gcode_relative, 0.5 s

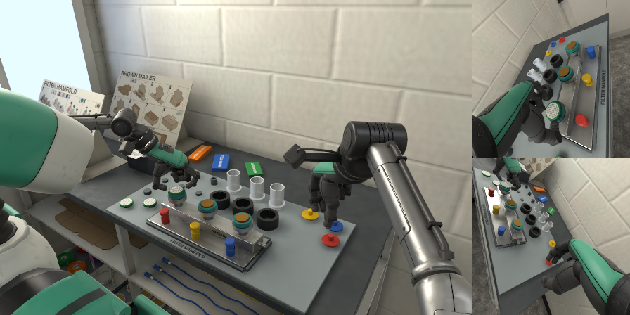R 493 -259 186, 1 0 -100, 75 66 0, 34, tips 15 22 124, 24 71 126, 6 72 125, -10 40 66, -22 39 60. L 494 144 91, 0 -1 -100, -67 74 -1, 30, tips 16 -16 107, 16 -79 108, 7 -43 74, -10 -41 65, -22 -40 58. Base. Camera -7 -434 564, 71 54 -45, 59 -81 -2

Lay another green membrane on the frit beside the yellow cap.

T1 G91 G1 X0.0 Y0.0 Z0.0 A0.0 B0.0 C0.0 S33.7
T2 G91 G1 X-9.3 Y66.7 Z-4.5 A0.5 B0.0 C25.9 S30.3
T2 M100 (ring) 0.0 1.2 0.1
T2 M100 (little) 0.5 1.6 2.2
